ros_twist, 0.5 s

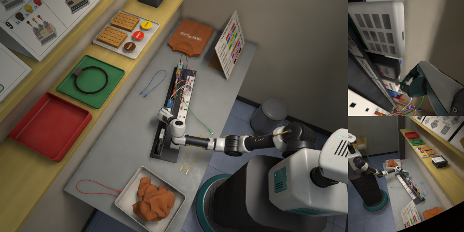R 605 -398 121, -5 -81 -59, 100 -6 0, 0, tips 16 38 124, 16 54 126, 7 45 63, -11 43 56, -22 42 51. Base. Camera 470 241 1352, 6 -45 -89, -98 -17 2

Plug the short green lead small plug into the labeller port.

twist: {linear: {x: -0.005, y: -0.001, z: -0.014}, angular: {x: 0.00, y: -0.13, z: -0.05}}
gripper: {position: 0.000}
thumb: {thumb_x: 0.000, thumb_y: 0.000, thumb_z: 0.000}
index: {index_x: 0.000, index_y: 0.000, index_z: 0.000}
middle: {middle_x: 0.000, middle_y: 0.000, middle_z: 0.000}
ring: {ring_x: 0.000, ring_y: 0.000, ring_z: 0.000}
little: {little_x: 0.000, little_y: 0.000, little_z: 0.000}
cmd_vel: {linear: {x: 0.000, y: 0.000}, angular: {z: 0.000}}
